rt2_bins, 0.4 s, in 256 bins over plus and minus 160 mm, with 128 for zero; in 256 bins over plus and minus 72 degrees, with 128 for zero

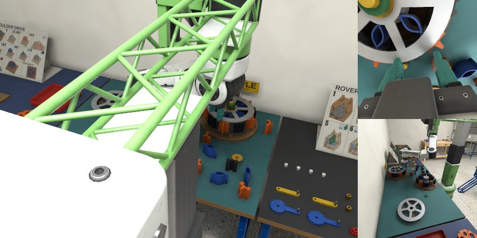R 713 106 119, 7 0 -100, -68 -73 -4, 59. Base. Camera -443 -203 984, 73 31 -60, 39 -92 0

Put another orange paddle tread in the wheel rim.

0 167 51 128 129 131 94 95 128 128 128
